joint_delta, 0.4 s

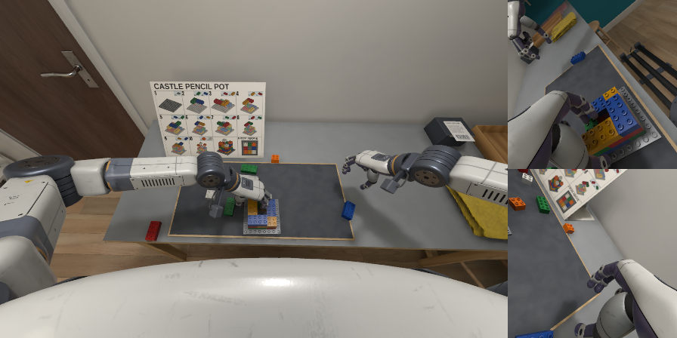R joints 77 86 -108 121 61 -28 17, 426 -337 142, 0 0 -100, 87 49 0, 55, tips 14 12 125, 24 81 126, 6 82 125, -10 40 66, -22 39 59. L joints 58 36 -94 112 65 -43 -13, 366 -1 83, 0 0 -100, 0 100 0, 56, tips 15 -11 124, 24 -81 125, 6 -82 125, -10 -42 60, -22 -41 54. Torso joints 758. Base. Head -1 58. Camera 119 -1 696, 53 -1 -85, -2 -100 0

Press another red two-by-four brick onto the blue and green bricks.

R499499500499500501500501t500500500i500500500m499500500l500500500 L469585566540382486705499t500499500i500499500m501500500r500501505l501502505
